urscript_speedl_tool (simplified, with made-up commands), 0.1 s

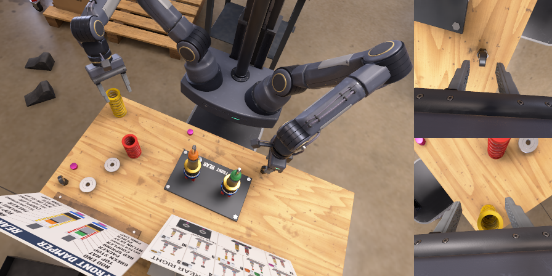R -247 750 542, 22 93 -31, -81 0 -58, 71. L 293 842 332, 0 100 0, 22 0 98, 42. Base. Camera 916, 7 89 45, 100 -8 0

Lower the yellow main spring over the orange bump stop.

right: speedl(in_tool([-0.114, 0.030, -0.016, 0.03, -0.06, -0.10]), a=5)
right: rq_move(89)
left: speedl(in_tool([0.000, 0.000, 0.000, 0.00, 0.00, 0.00]), a=5)
left: rq_move(157)
set_base([0.000, 0.000, 0.00])
